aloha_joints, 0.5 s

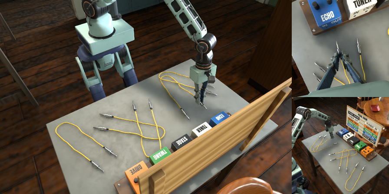R joints -23 52 -3 80 -4 40 30, 627 201 59, 17 -2 -99, -11 -99 0, 12. Torso joints 390. Base. Camera 1004 -338 769, -56 35 -75, 55 83 -2
[-0.393, 0.903, -0.052, 1.397, -0.063, 0.693, 0.521, 0.09, 0.390, 0.000, 0.000, 0.000]

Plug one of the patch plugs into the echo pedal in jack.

[-0.380, 0.937, -0.021, 1.317, -0.076, 0.735, 0.448, 0.00, 0.390, 0.000, 0.000, 0.000]
